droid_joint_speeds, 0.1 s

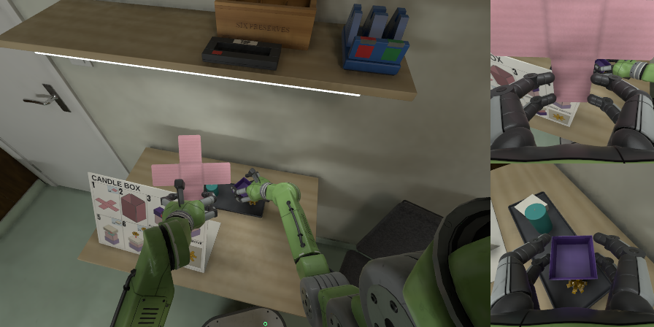R joints 3 -3 12 73 54 -54 49, 591 -110 85, 64 43 -64, 56 -83 0, 64, tips 18 -40 147, 18 40 146, -18 42 147, -18 -41 146. L joints -32 -53 58 112 138 87 -95, 434 61 317, 71 -12 -69, -17 -99 0, 49, tips 18 33 134, 18 -33 134, -18 -33 134, -18 32 134. Torso joints 846. Base. Camera 103 -15 904, 58 -13 -80, -21 -98 0

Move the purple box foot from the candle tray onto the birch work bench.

[0.67, 0.04, -0.01, -0.06, 0.50, -0.64, -0.51, 0.49, 0.000, 0.000, 0.000, 0.000, 0.000, 0.000, 0.000, 0.000, 0.000, 0.000, 0.000, 0.000, 0.00, -0.01, 0.00, 0.01, 0.00, 0.00, 0.00, 0.73, 0.000, 0.000, 0.000, 0.000, 0.000, 0.000, 0.000, 0.000, 0.000, 0.000, 0.000, 0.000, 0.000, 0.000, 0.000, 0.00]
